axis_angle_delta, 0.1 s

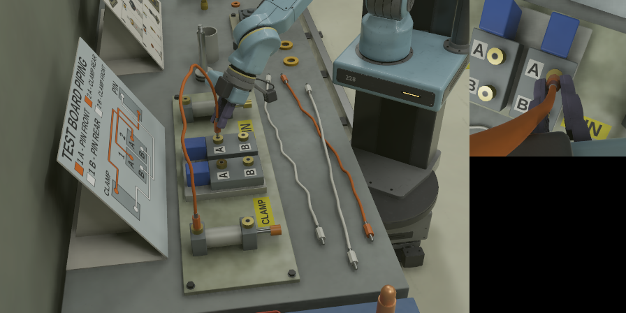R 768 -105 106, 49 -21 -85, -38 -93 1, 12. Base. Camera 1678 540 909, -64 -44 -63, -53 85 -5

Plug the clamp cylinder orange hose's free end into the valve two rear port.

position: -0.1 0.0 -0.9; rotation: 0.03 0.09 1.00 0.5; gripper: 0.0
base: 0.0 0.0 0.0
